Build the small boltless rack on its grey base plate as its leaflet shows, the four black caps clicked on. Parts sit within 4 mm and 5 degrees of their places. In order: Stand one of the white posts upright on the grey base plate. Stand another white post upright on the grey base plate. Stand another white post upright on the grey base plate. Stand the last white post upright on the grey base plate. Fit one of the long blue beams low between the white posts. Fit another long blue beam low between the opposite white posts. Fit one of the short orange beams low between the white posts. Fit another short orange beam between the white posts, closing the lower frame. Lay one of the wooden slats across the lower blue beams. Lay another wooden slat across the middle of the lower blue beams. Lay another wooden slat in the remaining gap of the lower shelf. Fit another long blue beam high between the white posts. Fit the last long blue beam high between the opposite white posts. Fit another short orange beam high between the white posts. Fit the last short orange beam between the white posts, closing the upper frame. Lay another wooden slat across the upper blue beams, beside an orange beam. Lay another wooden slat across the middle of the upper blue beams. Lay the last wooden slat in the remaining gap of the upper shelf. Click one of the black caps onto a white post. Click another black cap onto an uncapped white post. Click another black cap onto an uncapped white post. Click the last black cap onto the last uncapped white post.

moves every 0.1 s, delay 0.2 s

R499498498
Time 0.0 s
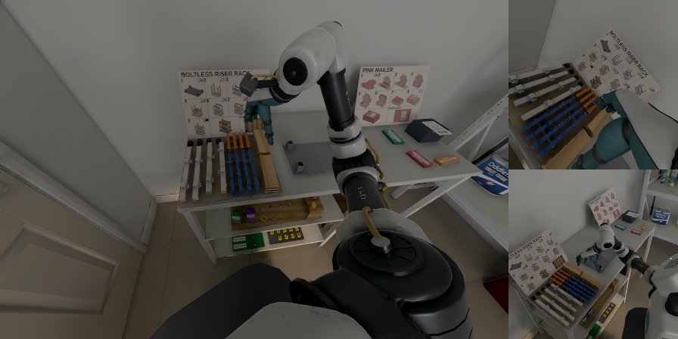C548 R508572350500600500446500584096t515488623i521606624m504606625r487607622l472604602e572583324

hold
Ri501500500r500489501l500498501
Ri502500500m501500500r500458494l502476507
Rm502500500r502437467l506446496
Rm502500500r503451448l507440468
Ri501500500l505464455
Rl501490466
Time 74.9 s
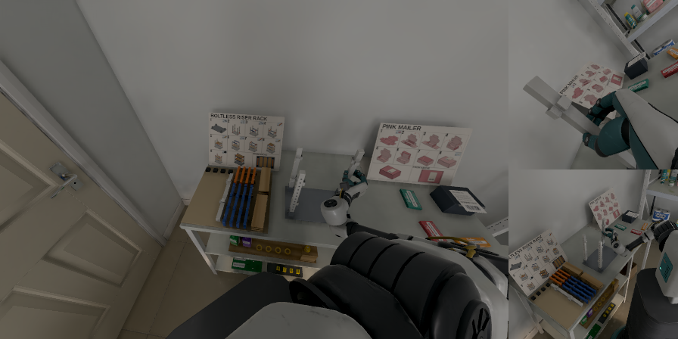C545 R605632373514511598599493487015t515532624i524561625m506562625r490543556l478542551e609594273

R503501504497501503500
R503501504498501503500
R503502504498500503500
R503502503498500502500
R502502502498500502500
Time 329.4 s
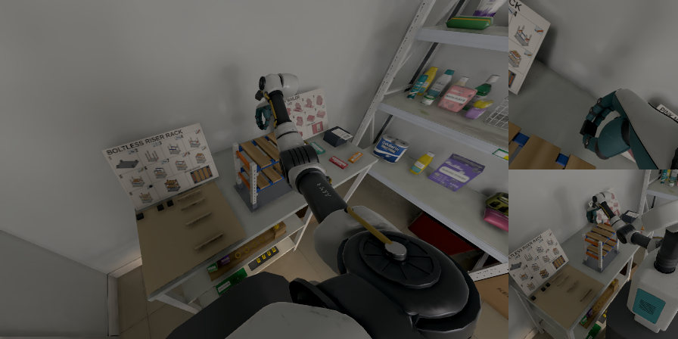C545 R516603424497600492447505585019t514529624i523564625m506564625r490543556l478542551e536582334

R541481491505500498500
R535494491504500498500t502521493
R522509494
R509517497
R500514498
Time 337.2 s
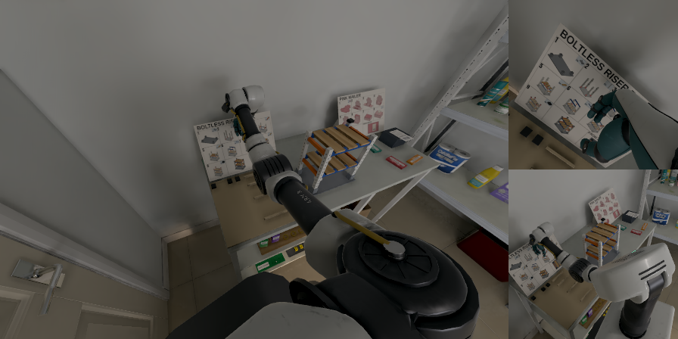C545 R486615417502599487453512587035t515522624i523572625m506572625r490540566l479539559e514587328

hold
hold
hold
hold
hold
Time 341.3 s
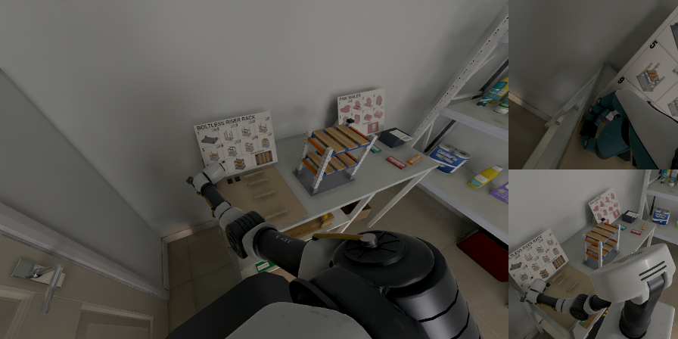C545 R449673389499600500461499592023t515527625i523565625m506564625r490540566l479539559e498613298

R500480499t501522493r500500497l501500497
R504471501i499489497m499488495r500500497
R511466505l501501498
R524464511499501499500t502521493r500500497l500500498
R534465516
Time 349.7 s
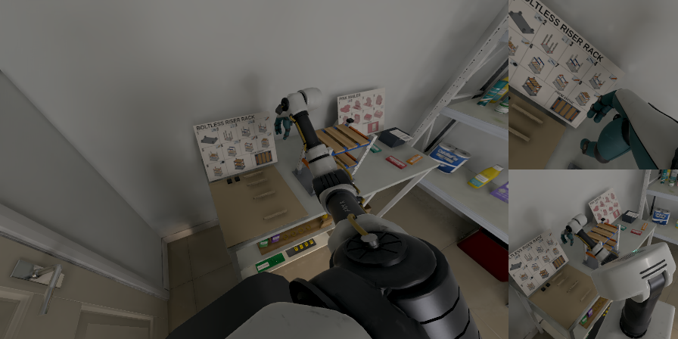C545 R527617415498600497459502591035t515522624i524572625m506572625r490540566l478539560e555599324

R450531490501501500500
R450531489
R450530487
R450530486
R451529485501501499500
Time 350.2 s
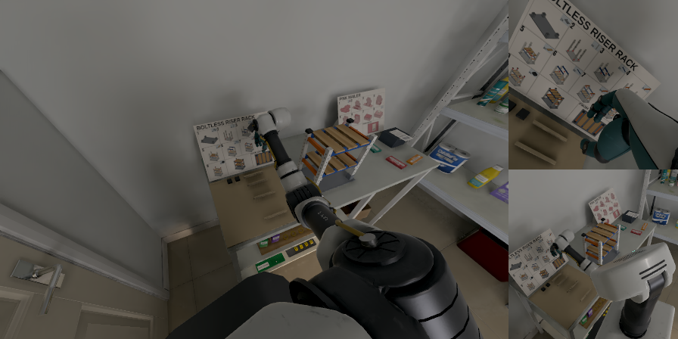C545 R503632410498600497460502592035t515522624i524572625m506572625r490540566l478539560e536609318

R451530483
R451529482
R451530481
R453530481501501499500
R459532482
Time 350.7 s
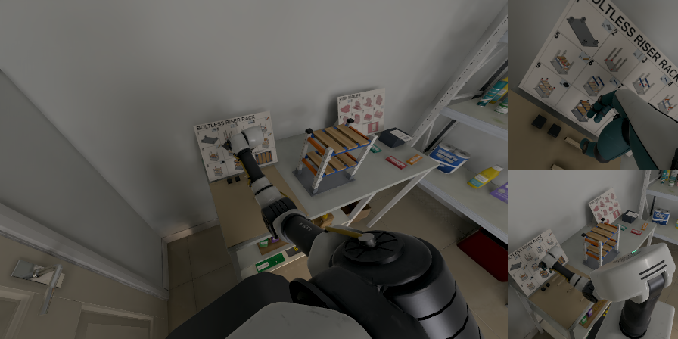C545 R483646404499600498461502592035t515522624i524572625m506572625r490540566l478539560e519614309

R467532484
R479531489501500500500
R490528494
R497519497
hold
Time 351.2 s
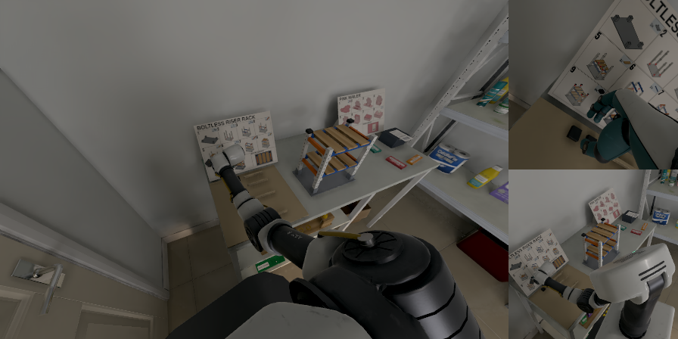C545 R469662398500600499462501592035t515522624i524572625m506572625r490540566l478539560e510616303

hold
hold
R500502499
R500508499501499500500
R500513500
R500516499
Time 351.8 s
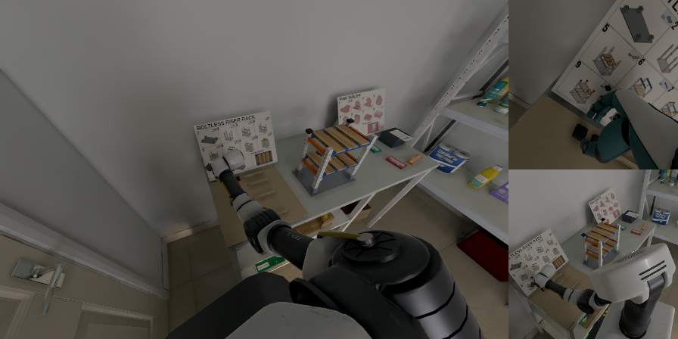C545 R469665398500600499462501592035t515522624i524572625m506572625r490540566l478539560e510616302

R500515499
R500513498t500505500i500496500m500495500
R500508499
R500504499i500496500m500495500
Rt500504500i500496500m500495500
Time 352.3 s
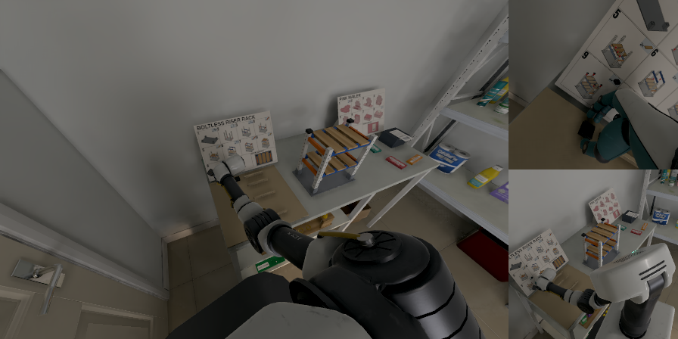C545 R469672398500600500461500592028t515525624i524569625m506568625r490540566l478539560e510616303

Rt500504500i500496500m500495500
Rt500504500i500496500m500495500
Rt500501500i499500500m500499500
Rt501509498i499497499m500496498r500500499l501501499
R499497498t502518495i499493498m500492497r500500497l501500497
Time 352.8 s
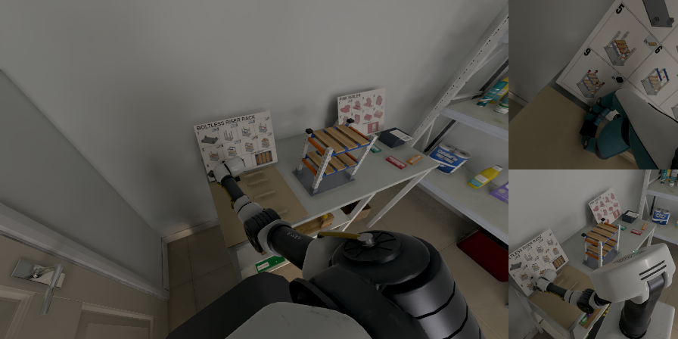C545 R469673398500600500461500592022t515527625i524565625m506564626r490540566l478539560e510616303

R499489498t502524492i499490497m499489495l501500497
R500479499t502522492r500500497l501500497
R506469500500501500500t502522493i498489497m499488495r500500497l501501497
R514463501499503500500i498488497r500500497
R527459503498507500500r500500497l500500498
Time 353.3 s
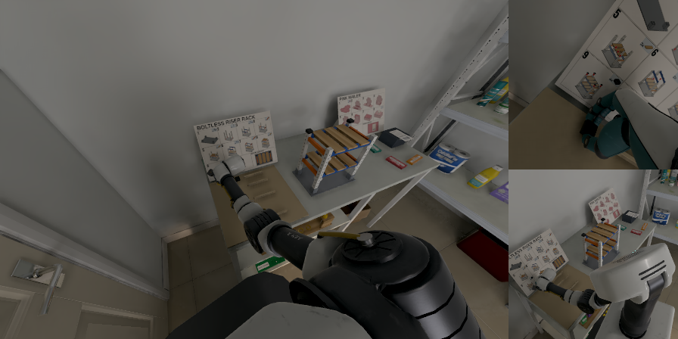C545 R469668398500600500461500592019t515530624i524565625m506564625r490540563l479539556e511617302

R538458505497509500500t501522492r500501497l500500498
R545459505496511499500
R549460505496512499500
R550461503496512499500i499489496r500501498l500501499
R551461502496513499500
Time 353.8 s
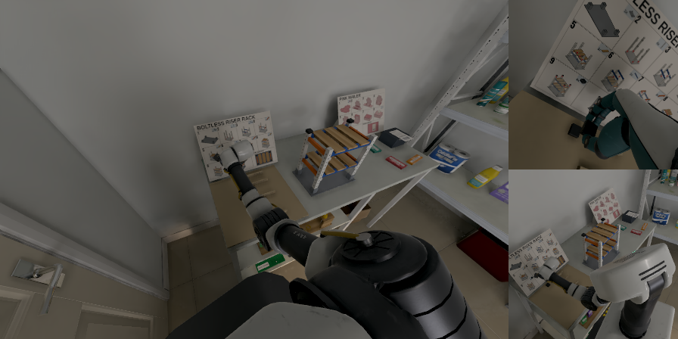C545 R484650400500600496473504596019t515529624i523564625m506563625r490540558l479540553e520617306

R550461501497512499500
R551460500497513498500r500501499l500501499
R551461499497513498500
R551460498497513498500
R551461497498513498500r499501499
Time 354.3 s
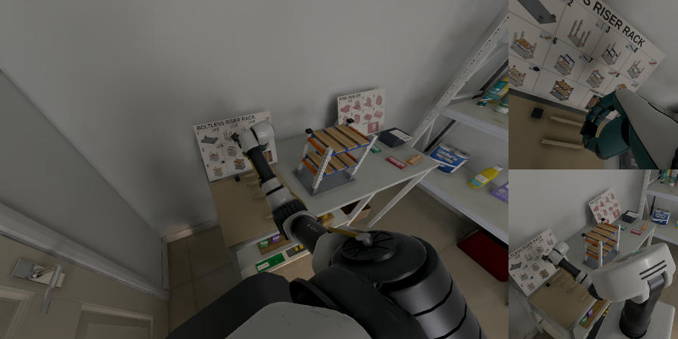C545 R508633401500600490494510599019t514529624i524564625m506563625r490542557l478541551e535614313

R551461496498513498500
R551461496498513498500
R550461496499513498500
R552462496499513497500
R552463496499514497500
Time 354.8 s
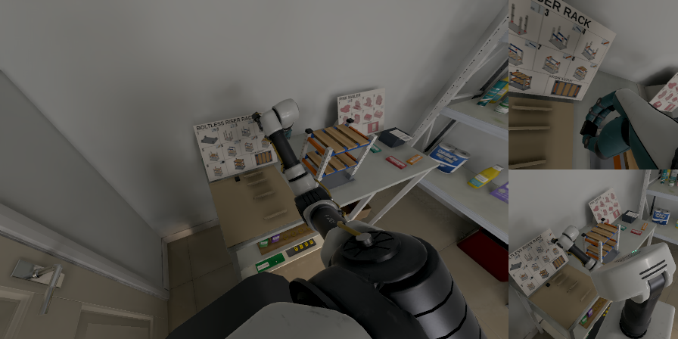C545 R533615400501599487515513598019t514529624i524564625m506563625r490543556l478542551e552606319

R552466498500514497500
R551470500501513498500
R552475502501513498500
R554479504501514498500
R557482506501515499500
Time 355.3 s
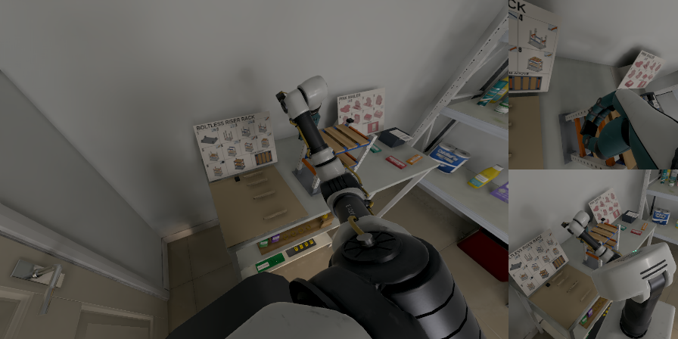C545 R560599401501599487539512591019t514529624i524564625m506563625r490543556l478542551e570594321

R560483507502515499500
R561485506502516499500
R561486504502516499500
R561487503503517499500
R561488501504517499500
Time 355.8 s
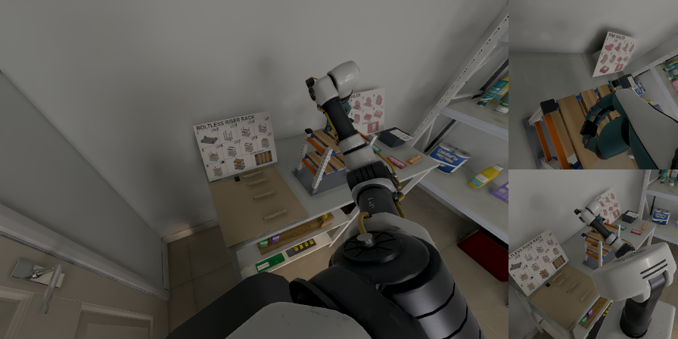C545 R585593404500599488559510580019t514529624i524564625m506563625r490543556l478542551e581583321

R562490501505518499500
R562493500505519499500
R559497500504520499500
R554503500504520498500
R544513500504519497500
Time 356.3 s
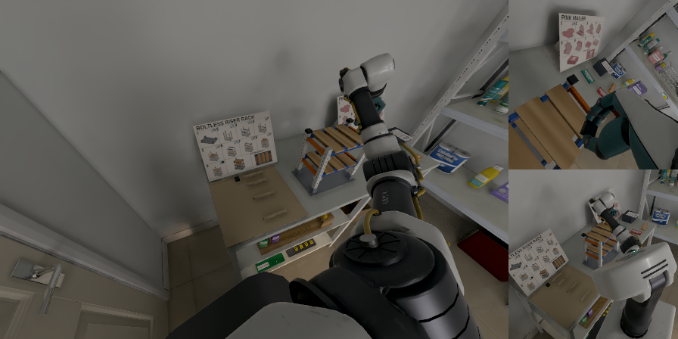C545 R617589406497600496582505558019t514529624i524564625m506563625r490543556l478542551e584575322

R534522499503515497500
R519527498502510498500
R508527497
R501518497
hold
